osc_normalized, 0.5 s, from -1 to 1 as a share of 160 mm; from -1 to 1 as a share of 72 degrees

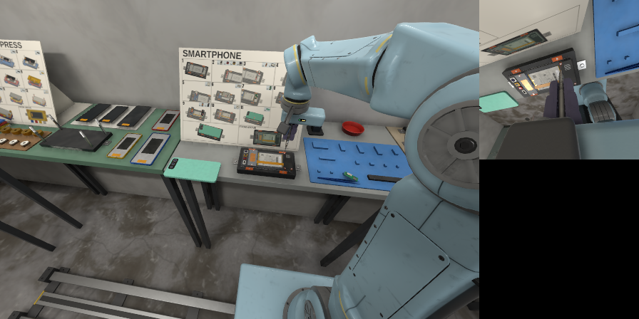R 448 116 102, 1 -1 -100, -9 -100 1, 7. Base. Head 8 46. Camera 20 196 427, 69 10 -72, 14 -99 0

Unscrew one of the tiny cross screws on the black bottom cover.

[0.019, -0.012, -0.002, -0.001, -0.002, -0.747, 1.00, 0.000, 0.000, 0.000, 0.000, 0.000]
